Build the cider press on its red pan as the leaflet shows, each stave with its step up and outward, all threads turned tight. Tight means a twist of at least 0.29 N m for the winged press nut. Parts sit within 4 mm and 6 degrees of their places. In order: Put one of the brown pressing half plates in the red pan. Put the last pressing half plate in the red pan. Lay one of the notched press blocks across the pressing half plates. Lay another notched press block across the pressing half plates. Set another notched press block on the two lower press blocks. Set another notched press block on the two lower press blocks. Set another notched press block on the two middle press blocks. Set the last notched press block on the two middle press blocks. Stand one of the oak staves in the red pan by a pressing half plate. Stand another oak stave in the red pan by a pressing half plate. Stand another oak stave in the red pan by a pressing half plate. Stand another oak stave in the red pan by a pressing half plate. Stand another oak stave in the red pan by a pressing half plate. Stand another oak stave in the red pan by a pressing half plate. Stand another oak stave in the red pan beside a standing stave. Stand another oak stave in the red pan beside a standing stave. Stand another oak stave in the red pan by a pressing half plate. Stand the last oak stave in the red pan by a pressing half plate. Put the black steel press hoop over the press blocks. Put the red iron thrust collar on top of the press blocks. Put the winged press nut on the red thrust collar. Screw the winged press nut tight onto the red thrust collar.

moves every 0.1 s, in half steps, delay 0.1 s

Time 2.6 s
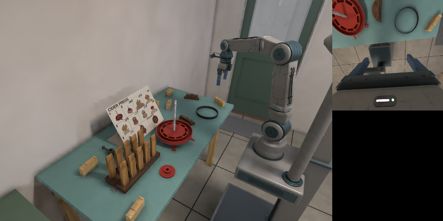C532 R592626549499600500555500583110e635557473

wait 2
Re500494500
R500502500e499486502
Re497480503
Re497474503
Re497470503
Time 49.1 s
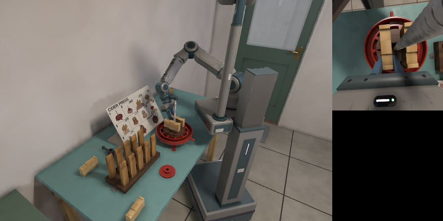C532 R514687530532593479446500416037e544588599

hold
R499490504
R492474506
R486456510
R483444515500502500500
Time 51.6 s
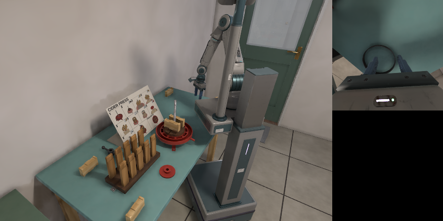C532 R569684607496600499467500594056e600544594

R584518567500572487500
R584516567500572487500
R584516565498572487500
R585516563496572486500
R586516561495572488500
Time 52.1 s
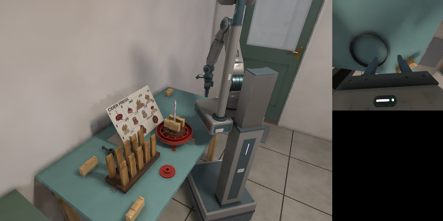C532 R591689625506600497535500594056e606548601

R586514561495572490500
R580512557492568491500
R570512550492560493500e545534531
R553512538495546496500e536528524
R534512524497528497500e521522519
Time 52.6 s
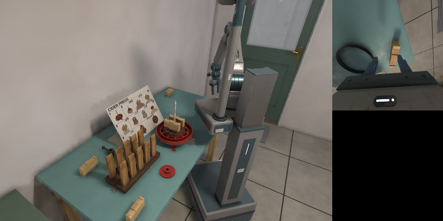C532 R613693640509598485584500554056e616557610

R517518512499514497500
R507528504
R502526501
R500514500
hold
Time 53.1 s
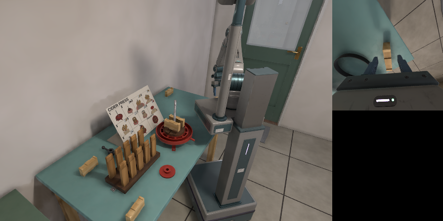C532 R618698644508598482591500542056e619563615

hold
hold
R500514500
R499528497
R499544497500498500500
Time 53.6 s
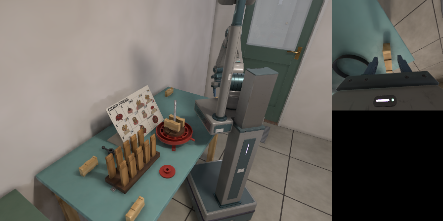C532 R618701644508598482591500542056e619564616

R499552497
R500546500
R500532500
R500516500
R500506500
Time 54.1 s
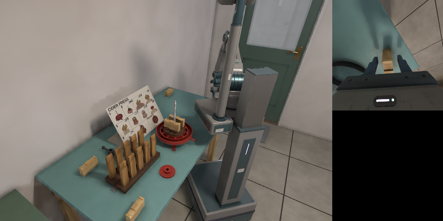C532 R618712643508598482590500543056e618572622

hold
hold
R500500500500500500460
R500500500500500500460
R500500500500500500460
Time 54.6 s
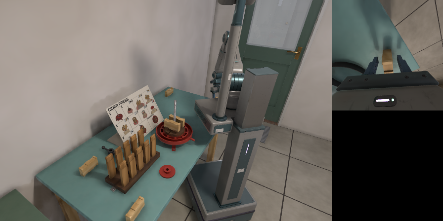C532 R618712643509598482590500543039e618573622

R501500498500500500474
R501496498
R500484500
R500470500
R496466492500504500500
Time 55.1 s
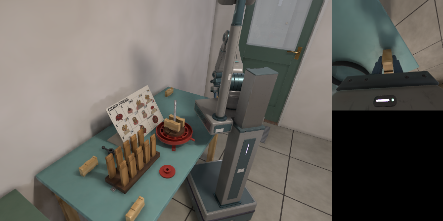C532 R618710643508598482590500543026e618572622

R490468480500510500500
R473466460500522500500
R456462442498532499500
R440460431498536499500
R431458426500536500500
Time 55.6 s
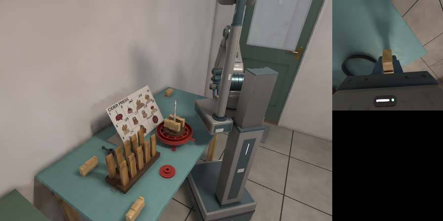C532 R611700633505598481597500525026e615562615

R427458426500534500500
R424460430497532501500
R421462433497530501500
R419464432500528500500
R417464432500526500500
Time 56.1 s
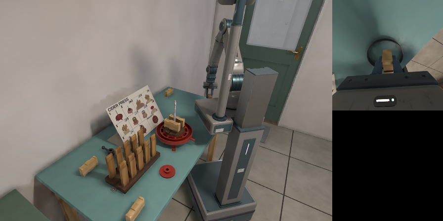C532 R590690614499598480600500495026e604550603

R416464433500526500500
R418466436497524501500
R418468436497522501500
R415468437499520502500
R415468437500518500500
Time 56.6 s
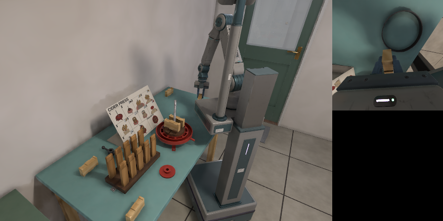C532 R568681597495598481596500472026e593541588

R416470435500516500500
R416472435499516502500
R416472435499516502500
R416472433500514500500
R417472432500512500500
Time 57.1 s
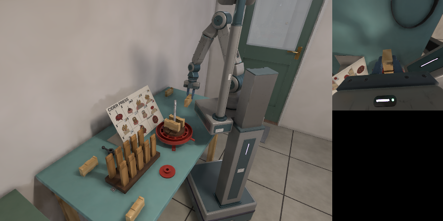C532 R545673579492598483591500458026e584537573

R420474428499512502500
R422476427499510502500
R426478422498510499500
R430480417498508499500
R437482413499506502500
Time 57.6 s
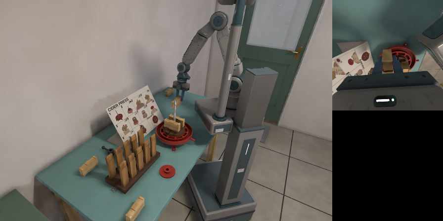C532 R526667561491598483586500449026e577535560

R450484406499506502500
R461488404
R479496414
R497504432
R504514459
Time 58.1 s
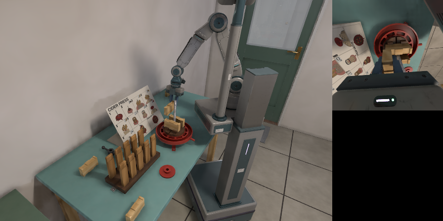C532 R513664535490598483584500446026e572536548

R505522485
R501526498
R502524501
R503514499
R503506499
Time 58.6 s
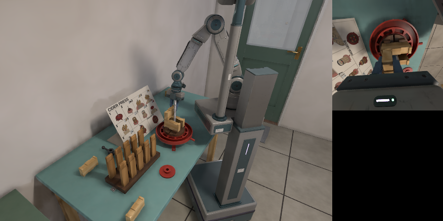C532 R514670531490598483584500446026e567538547

hold
hold
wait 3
R501506503500502500500
R503514503
R502518501
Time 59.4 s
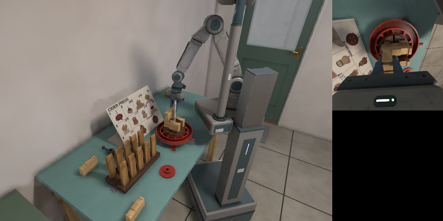C532 R514671531489598483584500445026e566539547

R502516501499500502500
R500514500
R500512500
R500508500
hold
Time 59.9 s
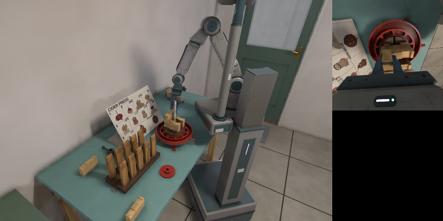C532 R514675532489598483584500445026e563541548

hold
hold
hold
R500504500502500501511
hold
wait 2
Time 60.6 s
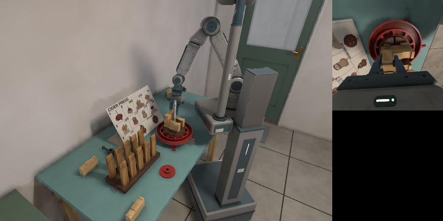C532 R514676532488598484584501445037e562541548

R504488501
R505470504
R506456508
R507448513500498500500e549476505
R506454527499488497500
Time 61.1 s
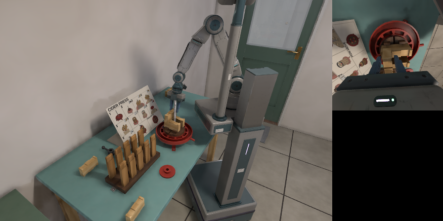C532 R515671532488598484584501445037e567538547

R506470552498474499500
R507488578500458500500
R506500599500444500500
R503510608501434498519
R500518611500432500500
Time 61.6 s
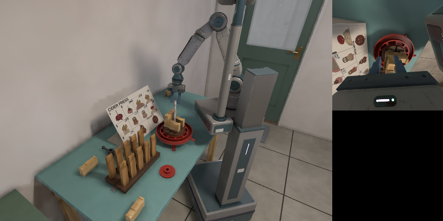C532 R517664545493598481594501467037e574536557

R496522610500432500500
R495524610500432500500
R492528611500430500500
R492530611500430500500
R490530610501430498500
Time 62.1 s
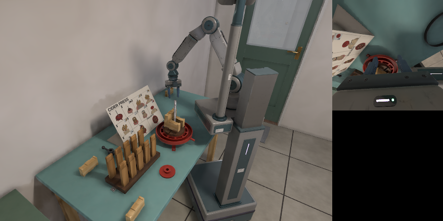C532 R516670578507598481593501536056e568546576

R488528610502430501500
R486530611502430501500
R488530611500428500500
R486528611500428500500
R485528613502428501500
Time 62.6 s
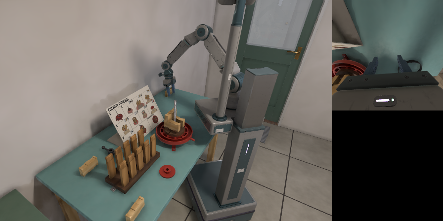C532 R513678609517598489552501586056e563560593

R485528613502428501500
R486528611500426500500
R486526611500426500500
R487526613501426503500
R485526613501426503500
